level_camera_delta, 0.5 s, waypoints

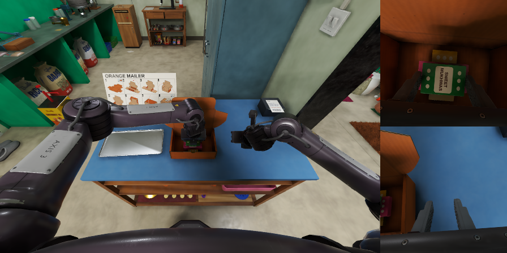R 226 526 377, 3 80 60, 100 -2 -2, 35. L 15 604 411, 0 94 34, 100 0 -1, 74. Base. Head 0 50. Camera 1476, 0 77 64, 100 0 0

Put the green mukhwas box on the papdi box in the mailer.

R500500500 L500513500501500500519 B500500500
